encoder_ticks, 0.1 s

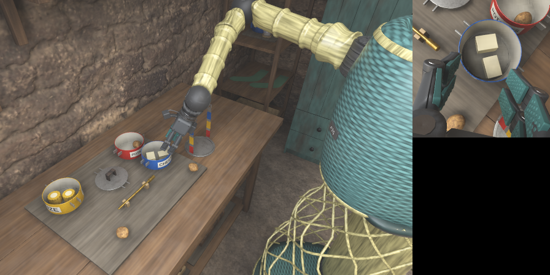R joints 99 48 61 123 54 64 91, 696 -174 127, 45 -2 -89, -8 -100 -2, 65. Torso joints 753. Base. Camera 534 633 824, 2 -77 -63, -100 -6 4
3172,2595,2740,3443,2657,2781,3086,65,753,0,0,2048

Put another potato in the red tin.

3158,2579,2755,3473,2653,2861,3205,65,751,0,0,2048
